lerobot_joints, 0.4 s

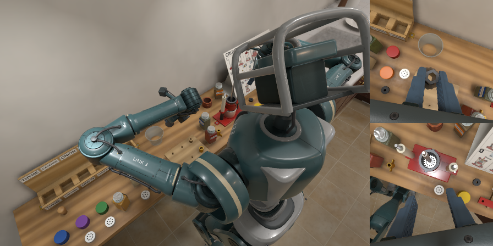R joints 90 91 -70 128 -79 90 7, 345 -344 275, 22 14 -97, 53 -85 0, 45. L joints 103 33 -88 132 -109 99 104, 402 100 281, 57 8 -82, 13 -99 -1, 18. Torso joints 413. Base. Camera -89 395 905, 52 -39 -76, -64 -77 -4
{"right_j1.pos": 89.6, "right_j2.pos": 90.8, "right_j3.pos": -70.3, "right_j4.pos": 128.3, "right_j5.pos": -79.3, "right_j6.pos": 90.3, "right_j7.pos": 6.8, "right_grip.pos": 41, "left_j1.pos": 103.1, "left_j2.pos": 33.2, "left_j3.pos": -87.9, "left_j4.pos": 132.2, "left_j5.pos": -109.2, "left_j6.pos": 99.3, "left_j7.pos": 103.8, "left_grip.pos": 16, "t1.pos": 412.8, "forward.pos": 0.0, "left.pos": 0.0, "turn_left.pos": 0.0}

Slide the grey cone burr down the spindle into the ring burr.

{"right_j1.pos": 89.7, "right_j2.pos": 90.9, "right_j3.pos": -70.2, "right_j4.pos": 128.3, "right_j5.pos": -79.3, "right_j6.pos": 90.4, "right_j7.pos": 6.8, "right_grip.pos": 41, "left_j1.pos": 107.0, "left_j2.pos": 12.7, "left_j3.pos": -88.0, "left_j4.pos": 121.5, "left_j5.pos": -105.3, "left_j6.pos": 99.5, "left_j7.pos": 110.7, "left_grip.pos": 10, "t1.pos": 412.6, "forward.pos": 0.0, "left.pos": -0.3, "turn_left.pos": 0.0}
